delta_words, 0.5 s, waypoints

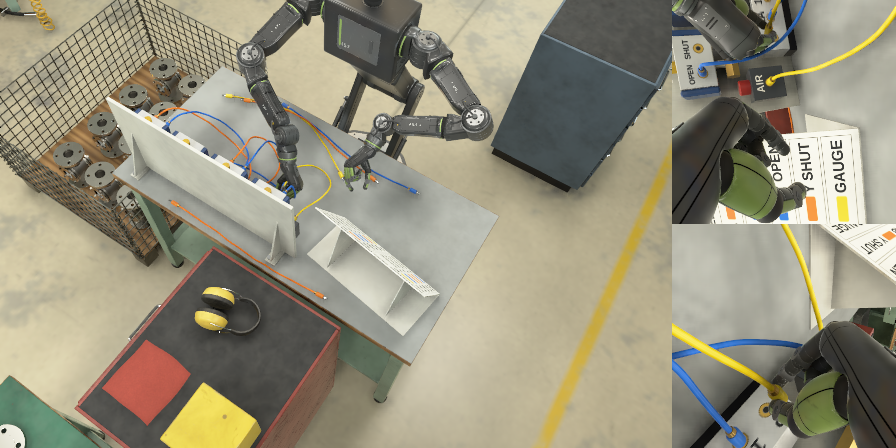R -136 1663 1003, -57 70 -44, 80 35 -49, 3, tips 11 34 124, 18 57 126, 7 45 62, -10 43 56, -22 42 50. L 125 1609 1018, 13 67 -73, 99 -4 13, 18, tips 15 -24 124, 15 -70 125, 7 -44 74, -10 -40 66, -21 -39 60. Base. Camera 2550, 3 88 48, 100 -3 0

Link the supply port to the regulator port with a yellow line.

R up 1 near 1 tipaway 0 close 3t504510498i500488496m500500500r500500500l500500500 L right 11 down 6 near 5 ccw 4 tipleft 2t500500500i500500500m500500500r500500500l500500501 B500500500
